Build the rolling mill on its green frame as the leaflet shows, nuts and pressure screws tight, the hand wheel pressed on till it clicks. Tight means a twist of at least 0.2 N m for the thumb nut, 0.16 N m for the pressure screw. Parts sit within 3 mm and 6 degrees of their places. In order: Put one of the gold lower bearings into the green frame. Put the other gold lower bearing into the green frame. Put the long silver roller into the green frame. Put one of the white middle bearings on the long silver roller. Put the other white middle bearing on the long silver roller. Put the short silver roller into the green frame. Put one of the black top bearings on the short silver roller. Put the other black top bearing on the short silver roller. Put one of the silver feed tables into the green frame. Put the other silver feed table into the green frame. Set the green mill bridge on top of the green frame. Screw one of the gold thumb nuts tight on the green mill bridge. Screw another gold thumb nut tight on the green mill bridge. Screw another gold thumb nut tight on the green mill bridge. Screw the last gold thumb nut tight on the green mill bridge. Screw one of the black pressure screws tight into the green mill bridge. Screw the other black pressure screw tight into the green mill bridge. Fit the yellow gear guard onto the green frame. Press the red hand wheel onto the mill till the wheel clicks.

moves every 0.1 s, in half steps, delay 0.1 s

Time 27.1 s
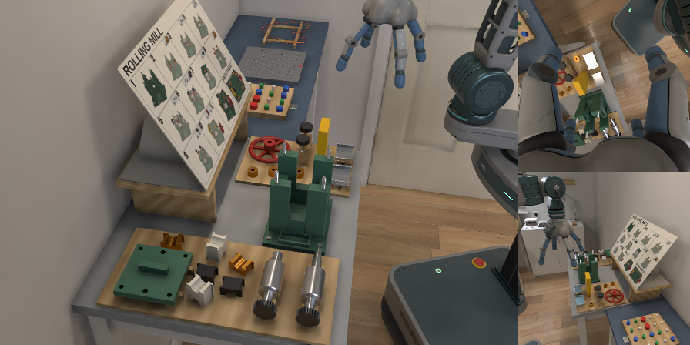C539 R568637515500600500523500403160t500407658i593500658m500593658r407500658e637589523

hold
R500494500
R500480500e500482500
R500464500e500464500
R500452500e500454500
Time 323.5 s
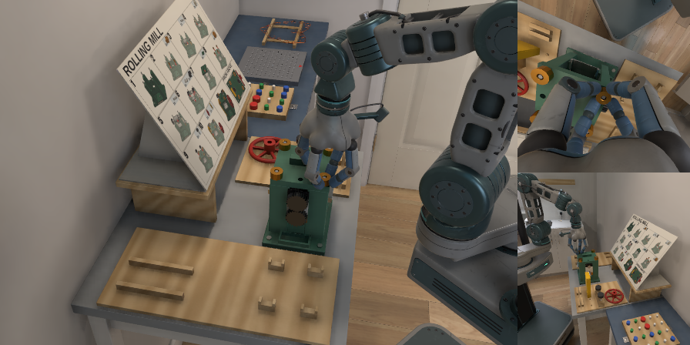C539 R534669455500600500443500418021t500481658i519500657m500521657r479500657e586574415

R499498502500622500500
R501498503500622500500
R500498504500622500500
R500500504500624500500
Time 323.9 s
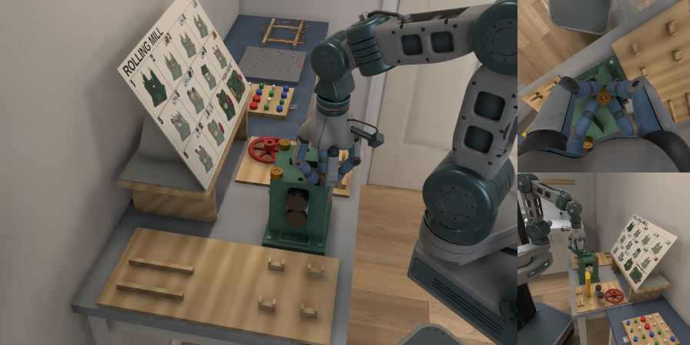C539 R534669454500600500400500505021t500481657i519500657m500521657r479500657e585574414

R500498504500624500500
R500498504500624500500
R503500503500622500500
R503498503502622501500
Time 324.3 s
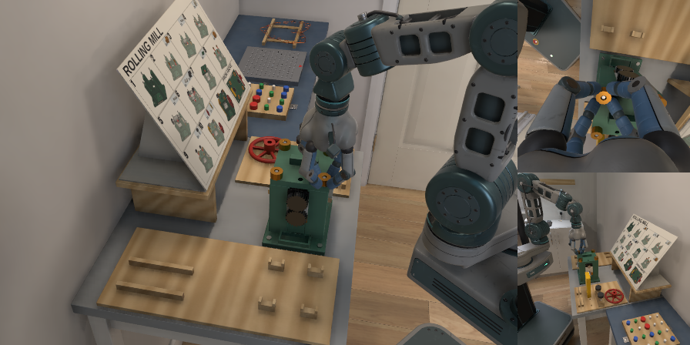C539 R533669454500600500442500581021t500481658i519500657m500521657r479500657e584574414

R503498503502624501500
R503500503500624500500
R503500503500622500500
R503498503500622500500
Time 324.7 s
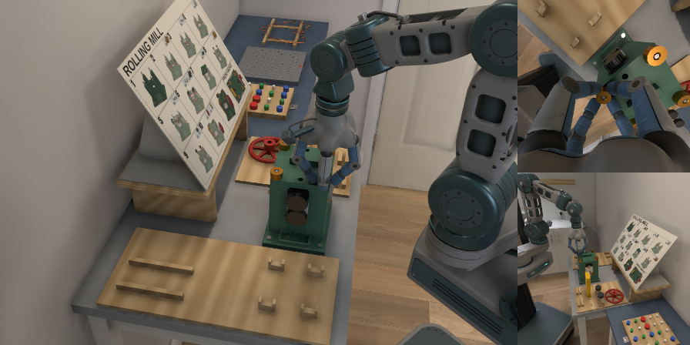C539 R533670455500600500527500596021t500481658i519500657m500521657r479500657e584574413

R504498502500624500500
R504500502500624500500
R504500502500622500500t500505498i495500498m500496499r505500498
R504500502500622500500t500502499i498500499m500499499r502500499
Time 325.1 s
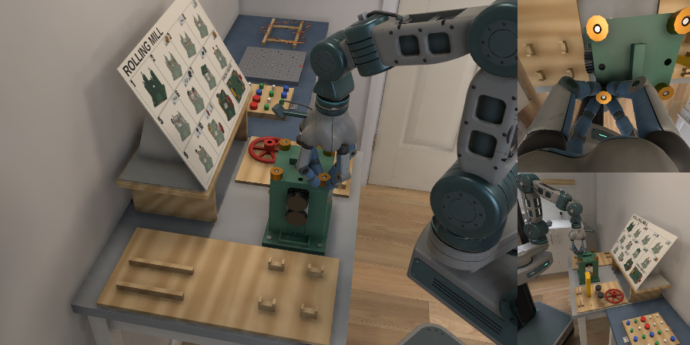C539 R533669455500600500592500539021t500481657i519500657m500521657r479500657e584574413

R504500502500606500500t500499500i501500500m500501500r499500500
R502500501500524500500t500497500i503500500m500503500r497500500
R502500501501436498500t500497500i503500500m500503500r497500500e495502496
R502500501501390498500m500502500
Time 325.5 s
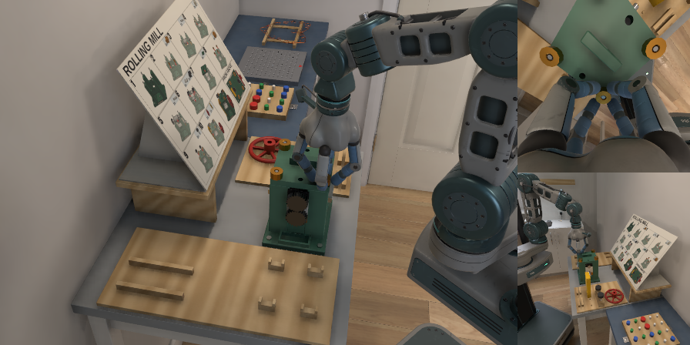C539 R534669455499600500598501479024t500479658i521500657m500522657r477500657e584574412

R502500496500382500500m500499500
R500500500500380500500t500499500r501500500
R499500502500380500500t500498500i501500500m500499500
R500500500500382500500
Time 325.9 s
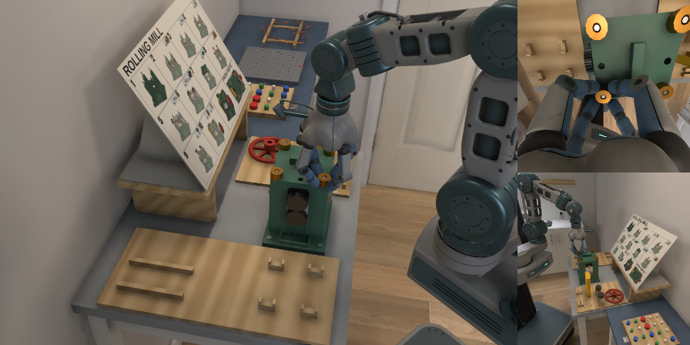C539 R534669455500600500581500558027t500477658i523500657m500523657r475500657e584574412

R500500500500382500500t500499500i501500500m500501500
R502500501500380500500r499500500
R502500501500380500500
R500500500501382498500
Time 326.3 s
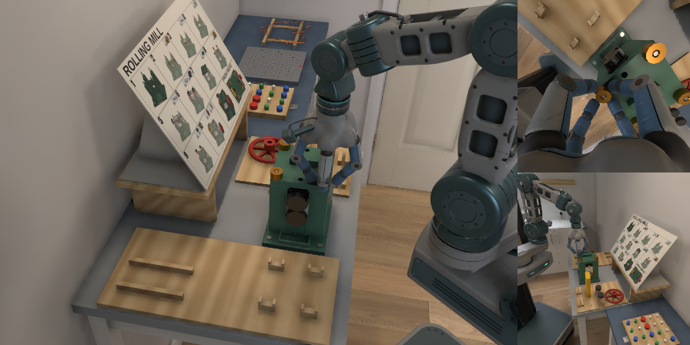C539 R534669455499600500508500600029t500475658i524500657m500523657r476500657e584574413

R500500500501382498500m500501501e496500500
R500500500500382500500
R501500498500382500500i501500500
R499500502500380500500
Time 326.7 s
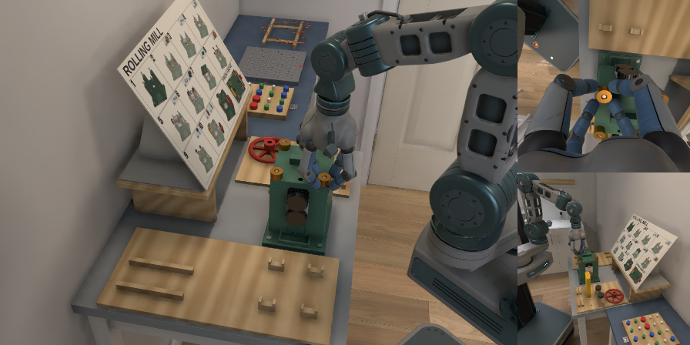C539 R534669455500600500429500570030t500475658i524500657m500524658r475500657e584573413

R499500502501380498500
R500500500501382498500
R501500498500382500500
R500500500500382500500e500502500
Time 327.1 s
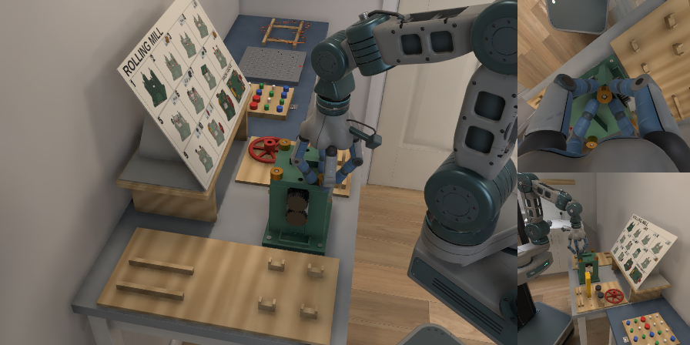C539 R534669455500600500400500501030t500475658i525500657m500524658r475500657e585573414

R500500500500382500500
R501500498501380498500
R498500504502380501500i495500500m500494500r505500500
R498502504500382500500r501500500
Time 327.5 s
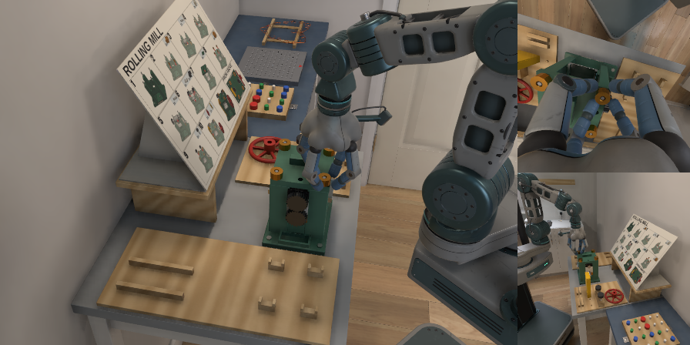C539 R534669454500600500444500417031t500474658i525500657m500525658r475500657e585574414

R500500500500390500500i495500500m500494500r499500500
R500500500500430500500i495500500m500500499e500500500
R500500500500472500500t500502499i497500499m500495498r503500499
R500500500t500505498i493500496m500490495r509500497
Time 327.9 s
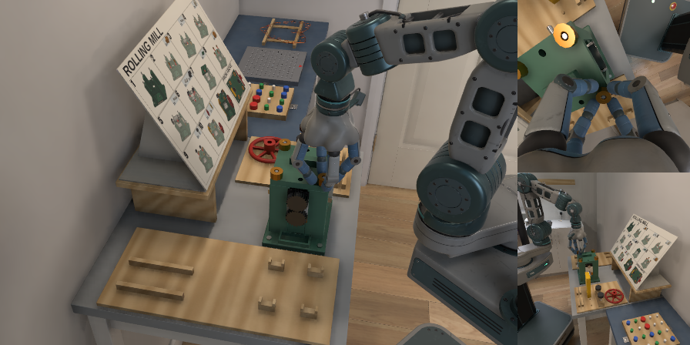C539 R534669455500600500513500401027t500475657i521500658m500522659r476500657e586574416

Rt500505498i493500496m500489496r509500497
Ri493500496m500491496
R499500502500528500500t500507497i486500493m500484492r514500494
R499500502500574500500t500513494i476500487m500475486r523500488
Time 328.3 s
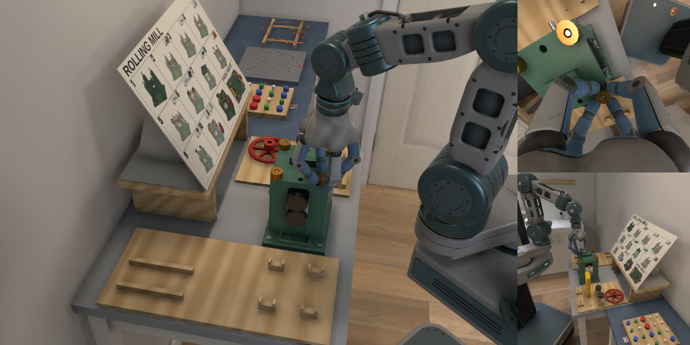C539 R534670454500600500516500401022t500478656i520500657m500519658r479500657e586574415

R499498502500608500500t500516492i472500483m500470482r528500484
R501498503500620500500
R500498504500620500500t500515492m500471482r527500484
R501498503500622500500
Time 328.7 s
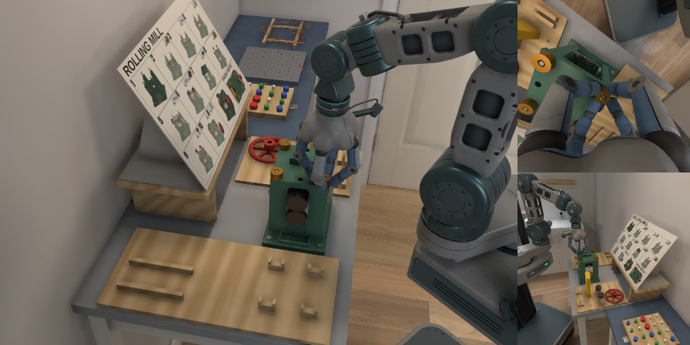C539 R534670454500600500461500408019t500480656i519500657m500518657r480500656e585574415

R503498503500622500500i472500483
R503498503500622500500
R500500511501624498500i478500486m500470481r530500483
R500502515500626500500i479500486
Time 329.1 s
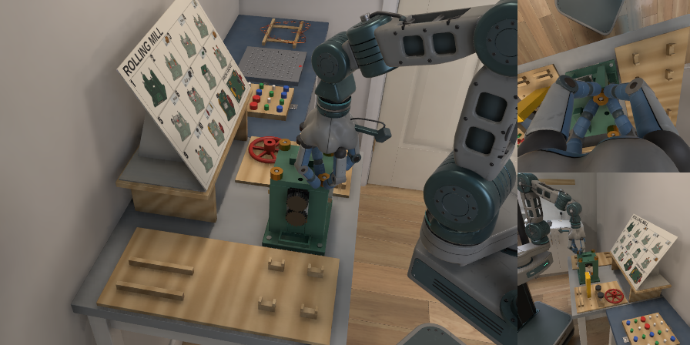C539 R534669453500600500402500479017t500482655i512500655m500518657r474500658e585574413

R503500512500626500500
R505500513500624500500i477500484m500472482r531500483
R508502512498624499500
R510502511500624500500i478500485r532500482
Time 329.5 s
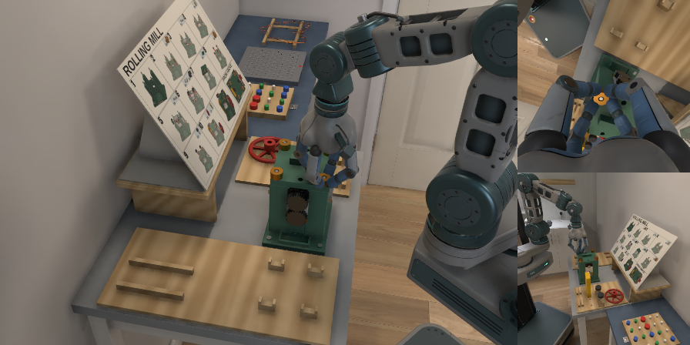C539 R533669453500600500415499553017t500482655i514500655m500518657r475500658e584574413

R511502509498624499500
R512502508498624499500
R514500504498624499500
R513500501500624500500
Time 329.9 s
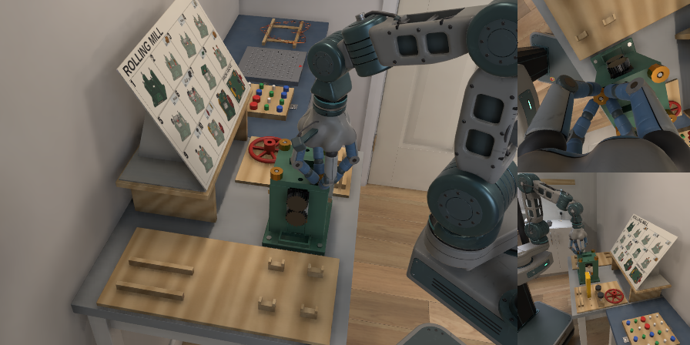C539 R532670455500600500487500599017t500481655i514500655m500517657r476500657e584574413

R510502498498622499500
R509502495498624499500
R507502494498624499500t500516492m500474484r530500484
R503500493500622500500m500477486r529500484
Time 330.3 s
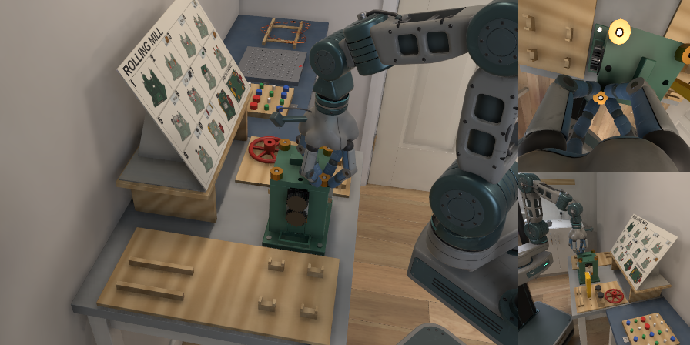C539 R533670456500600500575500566018t500478656i514500655m500515656r477500657e583574413

R501502492500624500500
R500502491500624500500
R494502493500598500500
R498502495498552499500t500517491i476499485m501475485r529499484
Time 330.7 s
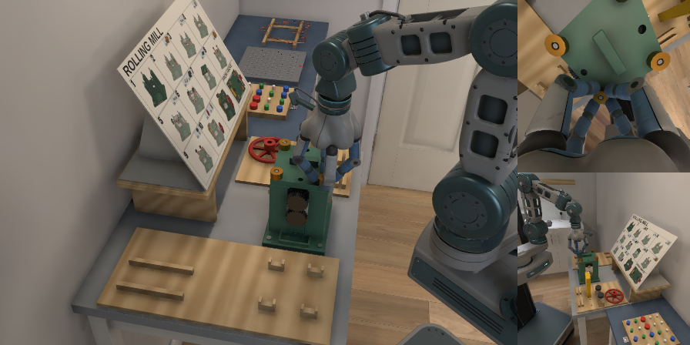C539 R534670456500600500599500485018t500479656i515500655m500517657r477500657e584574412

Ri476499485m501476485r529498484
Ri477498485r529498484
Ri477498485m501477486r529498484
Rt500514493i482498489m501482490r522498489
Rt500505498i494499497m500494497r508499497
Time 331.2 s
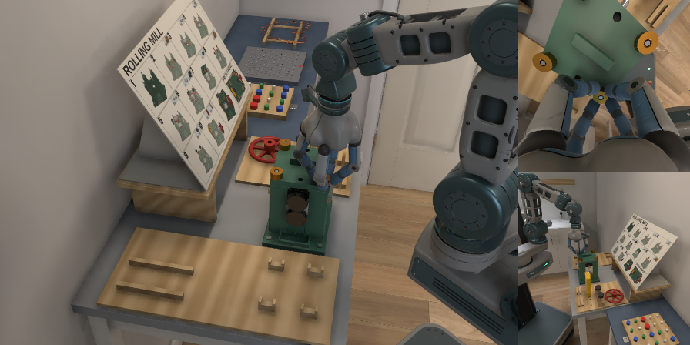C539 R535670455500600500594500465018t500479656i515500655m500516656r477500657e584574413

Rt500499500i501500500m500501500r499500500
Rt500498500i502500500m500502500r498500500
R495502498
hold
Rt500501500
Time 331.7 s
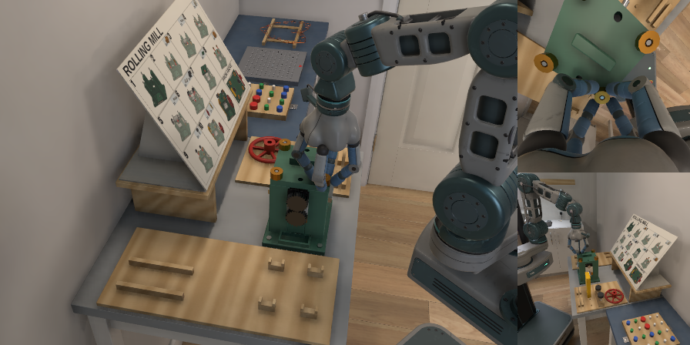C539 R534670455500600500593500464024t500476656i519500656m500520657r475500658e583574413

Rt500502500m500498499
hold
Ri498500499
Rm500497498
hold
R498494499m500496498
R499480497i497500498
R499468497
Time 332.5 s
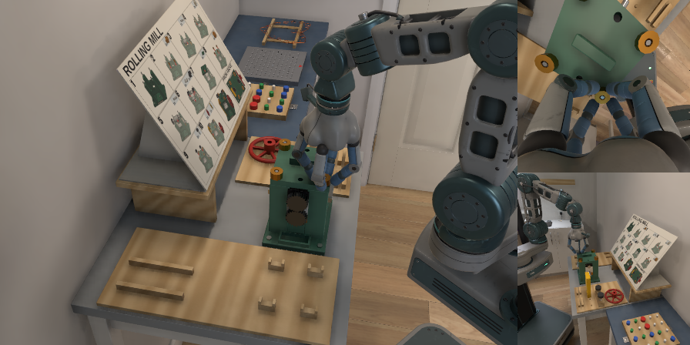C539 R534669455500600500593500464023t500478656i519500656m500520657r475500658e583574413

R499464497m500495498
R500474500t500499500i505500501m500504500
Rt500498501i507500503m500507502
R500498500t500497501i507500503m500508502
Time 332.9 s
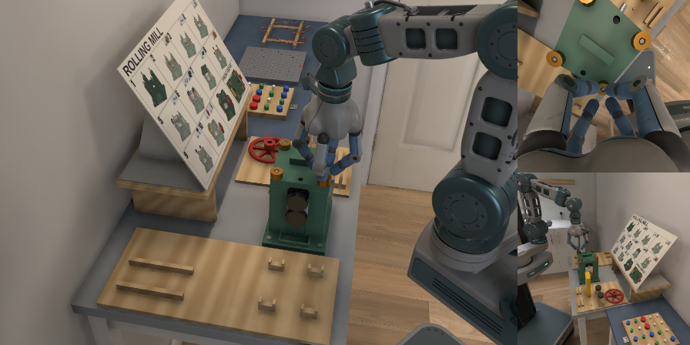C539 R534663455500600500593500464022t500478656i518500655m500518655r475500658e586574411

Ri505500502
Rm500503501
R500498504500498500500t500494501i507500501m500507501r494500500
R496496523500484500500
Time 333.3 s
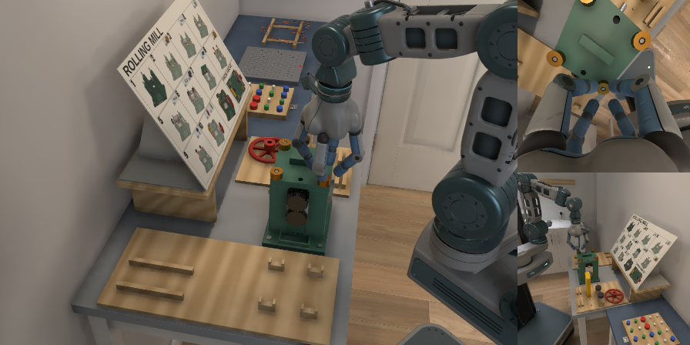C539 R534663455500600500593500464031t500475657i524500657m500525657r475500658e586574411

R494494543500466500500t500496500i505500500
R489490568500442500500e467504533
R486488584500422500500
R485490587500412500500
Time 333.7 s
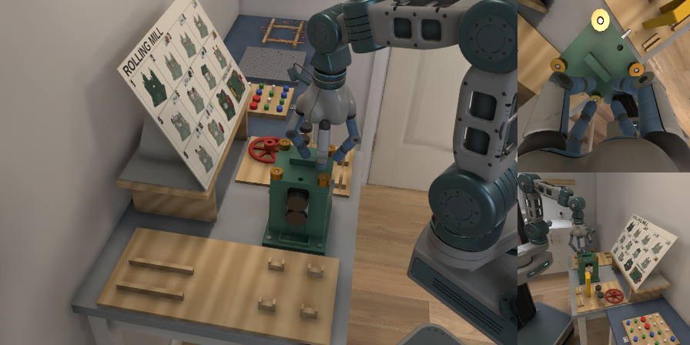C539 R532661465500600500600500495042t500470657i530500658m500531658r469500658e582574415

R481494590502408501500
R482496588502404501500
R483498587500404500500
R484504589500406500500
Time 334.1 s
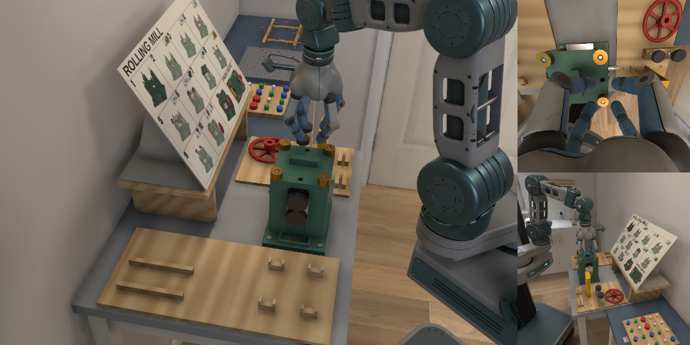C539 R528660484501600500581500559042t500470657i530500657m500531658r469500658e574576428

R486510590499406502500
R490514590501404503500
R494518592501404503500
R496526591500406500500e476524573
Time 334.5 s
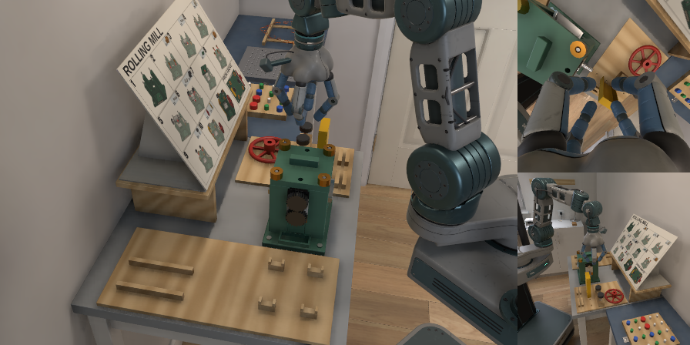C539 R526662503500600500524500597042t500470657i530500657m500531658r469500658e567578444

R502532589500406500500e479528572
R509542587502406501500
R515550588502408501500
R523562585502422501500
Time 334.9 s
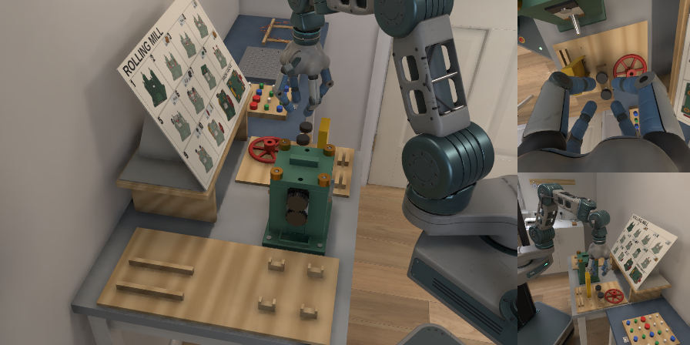C539 R527669522500600500457500590042t500470657i530500657m500531658r469500658e563584461

R524568572502438501500
R519562546502462501500
R508550521502482501500
R502528505
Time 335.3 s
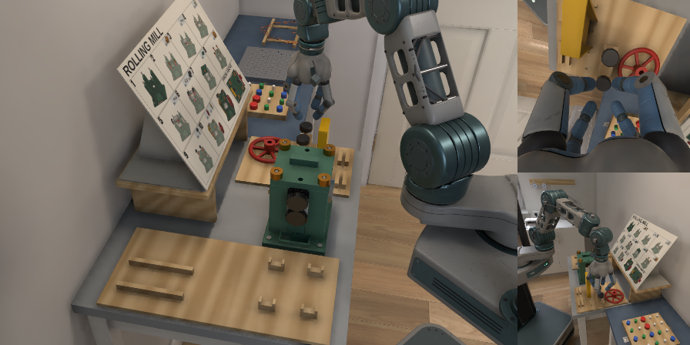C539 R531683535500600500426500567042t500470657i530500657m500531658r469500658e562589475

hold
hold
R501500498
hold
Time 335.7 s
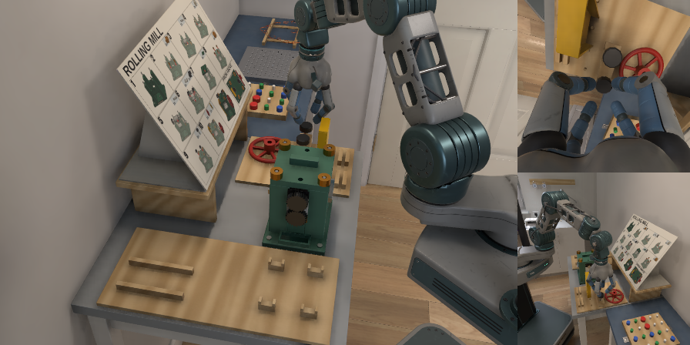C539 R531685536500600500425500566042t500470657i530500657m500531658r469500658e561591477

R500508500
R500520500
R500530500
R501532498
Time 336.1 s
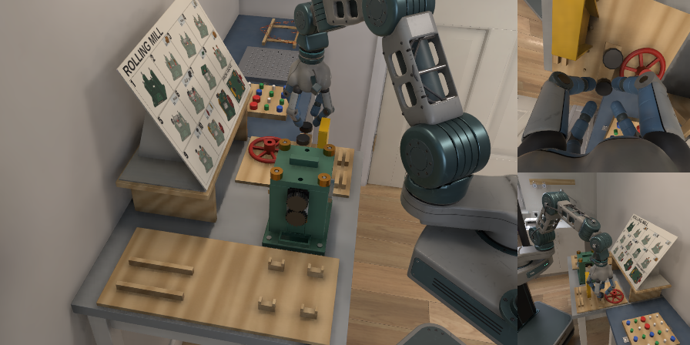C539 R531688535500600501425500566042t500470657i530500657m500531658r469500658e561591477

R501528498
R501524498
R500516500
hold
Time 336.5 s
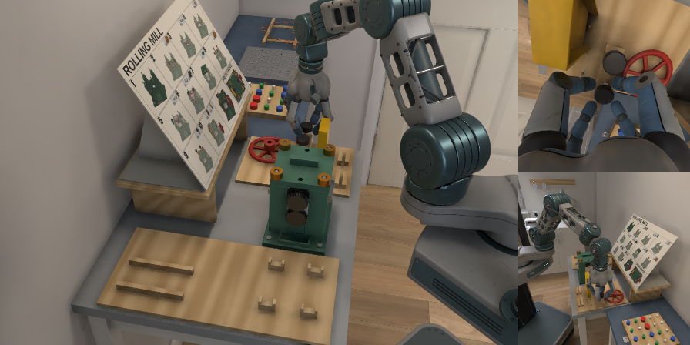C539 R531693535500600500425500566042t500470657i530500657m500531658r469500658e560593479

hold
R500500500t500505500i495500500m500494499r505500500
hold
Rt500505500i495500500m500494500r505500500
Rt500505500i495500500m500495500r505500500
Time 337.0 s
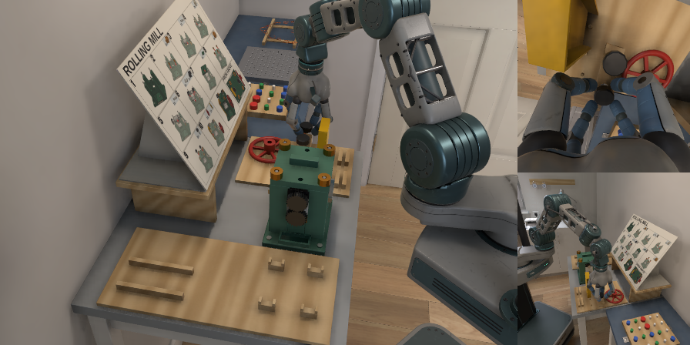C539 R531694535500600501425500566034t500473657i527500657m500527657r472500658e560593479

Rt500501500i495500500m500501500r505500500
Rt500499500i500500499m500501500r502500500
Rt500504498i495500497m500493497r505500497
Rt500508497i490500496m500488496r509500496
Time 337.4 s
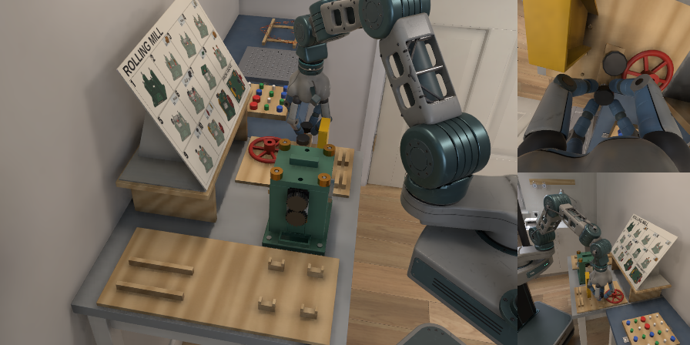C539 R531694535500600501425500566033t500475658i526500658m500526658r475500658e560593479

Rt500508497i488500495m500488495r511500495
Rt500506498i491500497m500491497r509500497
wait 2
R500484500i491500496m500491496r508500496
R500468500
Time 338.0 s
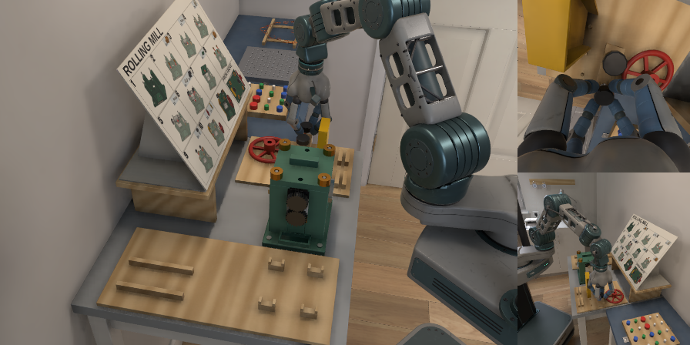C539 R531694535500600501425500566029t500476657i525500658m500524658r476500658e560593479

R500458500
R500462500
R500476500498500499500
hold
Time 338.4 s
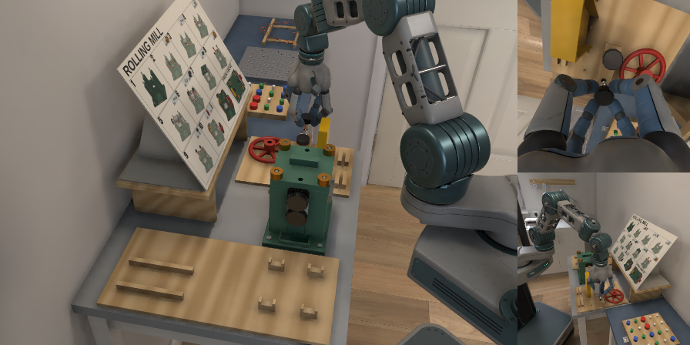C539 R531688535500600501425499566029t500476657i525500657m500524657r476500657e561591477

hold
hold
R500498500
hold
R500496500500498500500
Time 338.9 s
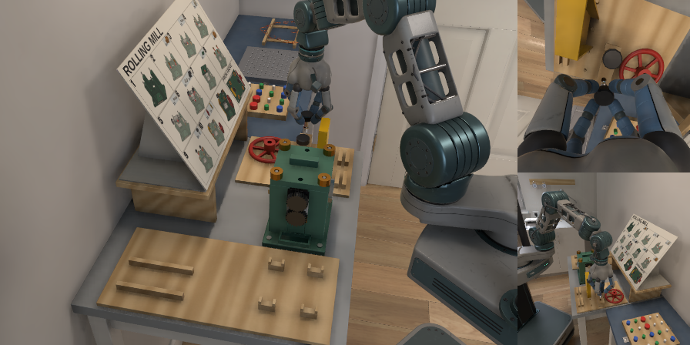C539 R531686535500600500425500566029t500476657i525500657m500524657r476500657e561590477

R497480488500490500500
R493456473500478500500e503484464
R487428452500458500500
R482408437500440500500
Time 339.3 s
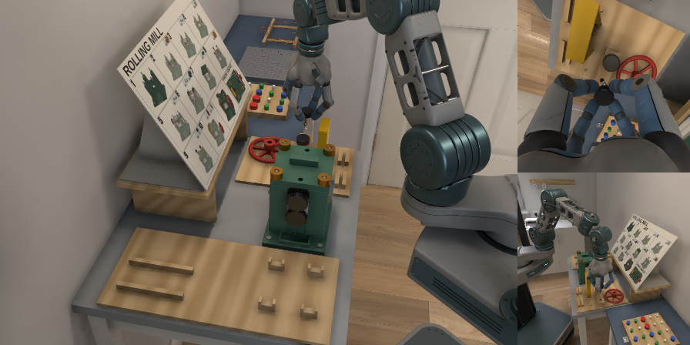C539 R530679531500600500418500557029t500476657i525500657m500524657r476500657e562589473

R482404428500420500500t500507497i489500495m500489495r510500496
R483410422498406499500t500508497i488500495m500487495r511500496
R482420417498398499500r511500495
R486432419498398499500
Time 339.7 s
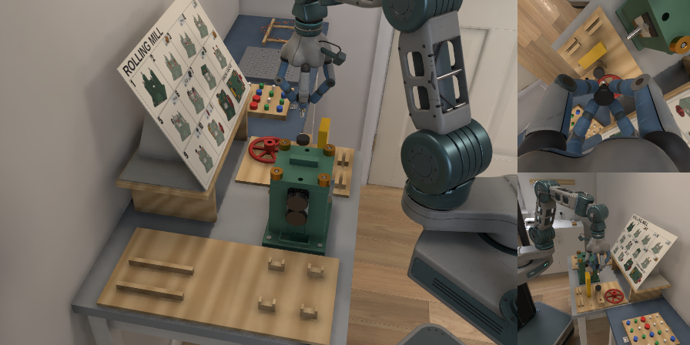C539 R526660516499600501400499500029t500476657i524500657m500524657r476500657e565580459

R490446416498396499500m500487494
R490458416498396499500
R490470414501396498500e518490440
R492480415501398498500e520492441
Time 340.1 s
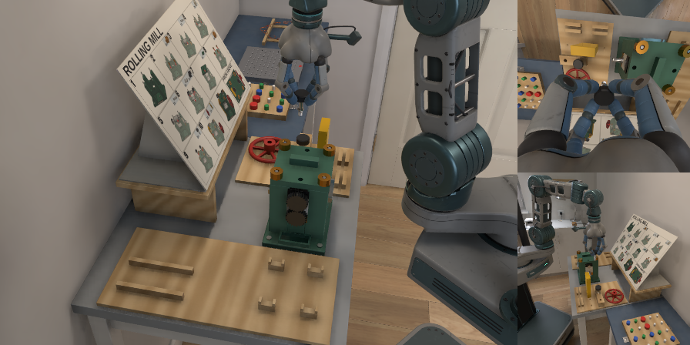C539 R524649499499600500427500431029t500476657i524500657m500524657r477500657e570576446

R492490415500398500500e523492449
R495500419498398499500
R497510420498398499500
R498518418500398500500
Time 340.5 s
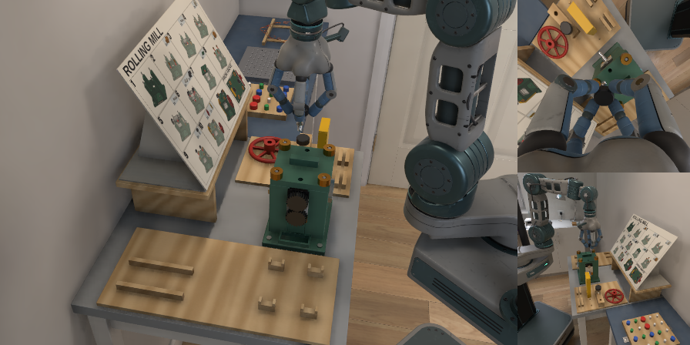C539 R522648481500600500494500400029t500476657i524500657m500524657r477500657e575574434

R499530414500400500500
R499540414500404500500
R501540426500424500500e516500470
R501534445500450500500
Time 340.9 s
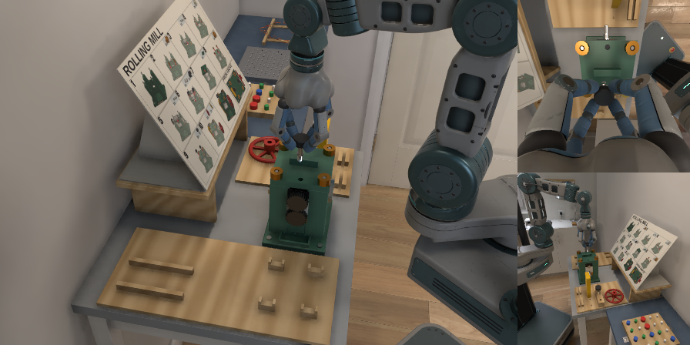C539 R522655463500600500561501421029t500476657i524500657m500524657r477500657e581573427

R502520470500476500500
R501506492
Rt500507497i489499496m499489495r509499497
R500498500t500506497i491499496m499491496r507499497
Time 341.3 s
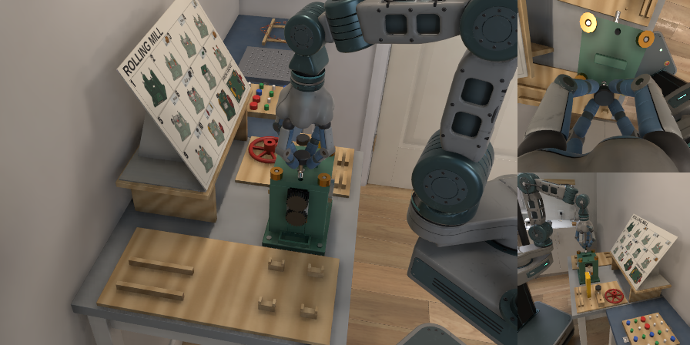C539 R522659457500600501573501432029t500476657i524500657m500524657r477500657e583573423

Rr507499497
R500502500498500499500i491499497m499490496r507499497
R500508500t500506498i491499497m499490496r507499497
R500514500498500499500
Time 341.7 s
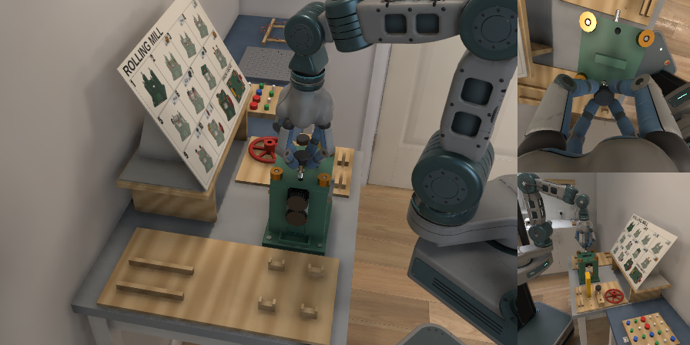C539 R522659457500600500573500432029t500476657i524500657m500524657r476500657e583573424

R501514498
R501514498
R500512500
R500508500
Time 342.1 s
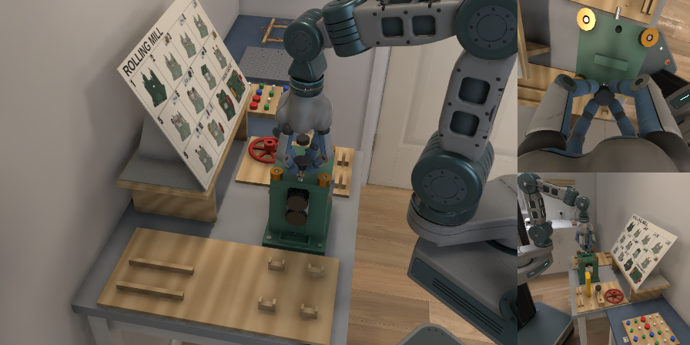C539 R522662457500600499573499432029t500476657i524500658m500524657r476500657e582573424

hold
hold
R498500499500550500500
R498500499500600500500i490499495m499489495r508499497
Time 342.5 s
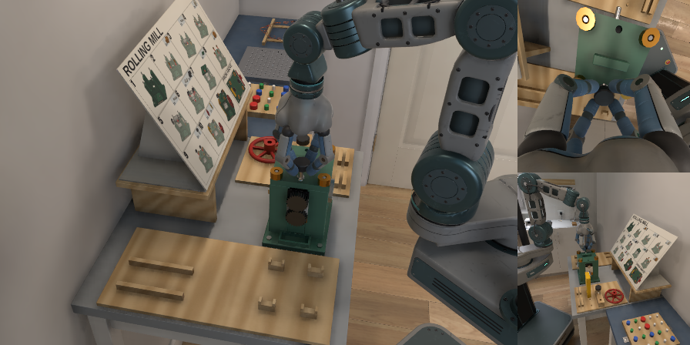C539 R522663457500600499570499429029t500476657i524500658m500524657r476500657e581573425

R499500502500620500500t500507497i489499495m499488495r509499497
R499500502500622500500t500508497i488499495m499487495
R499500502500622500500t500508496i487499494m499486494r511499495
R499500502500622500500i487499494m499486494r511499495e491502485
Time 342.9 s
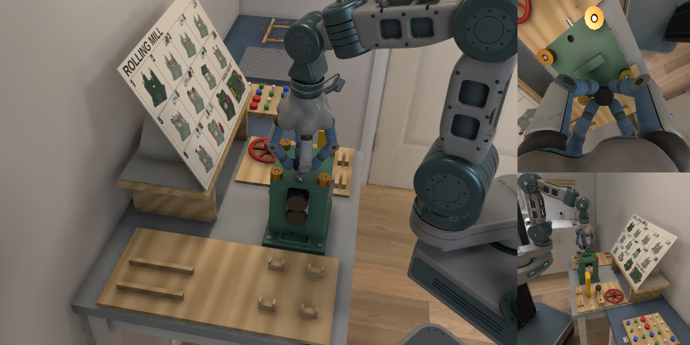C539 R522663457500600499491499400029t500476657i524500657m500524657r476500657e580573423

R499500502500624500500i487499495m499486494r510499496
R499500502500624500500t500508497i487499495m499486494r510499496
R499500502500622500500
R501500503500622500500
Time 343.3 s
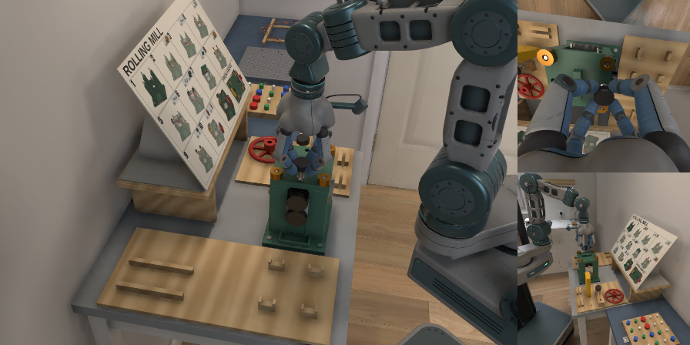C539 R522663457499600500416499445029t500476657i524500657m500524657r477500657e579574420

R501500503500622500500
R501500503500622500500
R501500503500624500500
R501500503500624500500
